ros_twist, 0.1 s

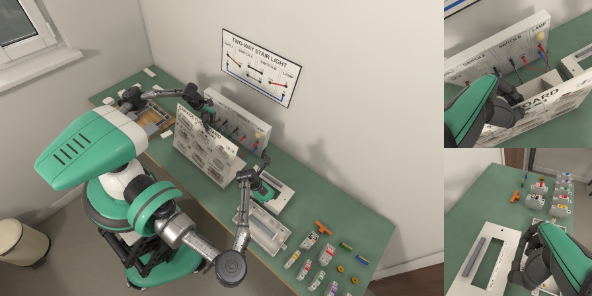R 452 -399 173, 46 23 -86, 0 -96 -26, 14, tips 17 27 106, 17 67 108, 6 44 74, -10 40 66, -22 39 60. L 466 -14 278, -33 -27 -90, -94 0 34, 0, tips 14 -38 124, 23 -51 125, 5 -52 125, -10 -43 56, -22 -42 51. Base. Camera -54 -569 1146, 44 39 -80, 68 -73 2

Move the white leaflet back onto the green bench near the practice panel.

right_twist: {linear: {x: 0.000, y: 0.000, z: 0.000}, angular: {x: 0.00, y: 0.00, z: 0.00}}
right_gripper: {position: 0.013}
right_thumb: {thumb_x: 0.000, thumb_y: 0.000, thumb_z: 0.000}
right_index: {index_x: 0.000, index_y: 0.000, index_z: 0.000}
right_middle: {middle_x: 0.000, middle_y: 0.000, middle_z: 0.000}
right_ring: {ring_x: 0.000, ring_y: 0.000, ring_z: 0.000}
right_little: {little_x: 0.000, little_y: 0.000, little_z: 0.000}
left_twist: {linear: {x: 0.035, y: -0.019, z: -0.035}, angular: {x: 0.10, y: 0.21, z: -0.01}}
left_gripper: {position: 0.000}
left_thumb: {thumb_x: 0.000, thumb_y: 0.000, thumb_z: 0.000}
left_index: {index_x: 0.000, index_y: 0.000, index_z: 0.000}
left_middle: {middle_x: 0.000, middle_y: 0.000, middle_z: 0.000}
left_ring: {ring_x: 0.000, ring_y: 0.000, ring_z: 0.000}
left_little: {little_x: 0.000, little_y: 0.000, little_z: 0.000}
cmd_vel: {linear: {x: 0.000, y: 0.000}, angular: {z: 0.00}}
